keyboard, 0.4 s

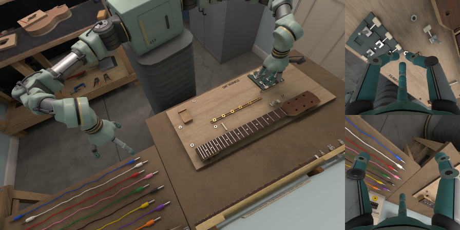R -321 571 242, 0 100 -1, 84 0 54, 142, tips 0 -82 147, 71 41 147, -71 41 147. L 362 651 553, 4 100 -3, 28 -4 -96, 17, tips 0 17 147, 14 -8 146, -14 -8 146. Base. Camera 739, -14 84 52, 99 16 0

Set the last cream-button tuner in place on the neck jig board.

R> f1 s1 L> d6 f4 s69 i1 e15 j2 x1
